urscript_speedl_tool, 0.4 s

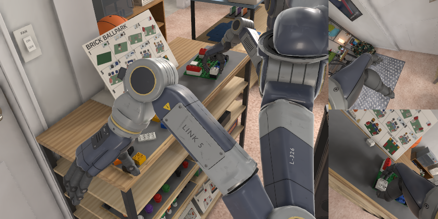R 158 706 1195, 1 100 0, -89 1 46, 39, tips 14 18 124, 23 72 126, 6 72 125, -10 41 57, -22 41 52. L -154 459 394, 0 100 0, 95 0 31, 96, tips 15 12 123, 21 -106 124, 4 -106 125, -13 -107 122, -28 -104 102. Base. Camera 755, -5 60 80, 100 9 0

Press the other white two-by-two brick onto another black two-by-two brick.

speedl(in_tool([-0.006, 0.001, 0.001, 0.00, 0.00, 0.00]), a=5) # right
rq_move(120) # right
set_thumb([0.002, 0.003, 0.000]) # right
set_index([0.000, 0.000, 0.000]) # right
set_middle([0.000, 0.003, 0.003]) # right
set_ring([0.000, -0.003, 0.012]) # right
set_little([0.001, -0.002, 0.010]) # right
speedl(in_tool([0.000, 0.000, 0.000, 0.00, 0.00, 0.00]), a=5) # left
rq_move(0) # left
set_thumb([0.000, 0.000, 0.000]) # left
set_index([0.000, 0.000, 0.000]) # left
set_middle([0.000, 0.000, 0.000]) # left
set_ring([0.000, 0.000, 0.000]) # left
set_little([0.000, 0.000, 0.000]) # left
set_base([0.000, 0.000, 0.000])
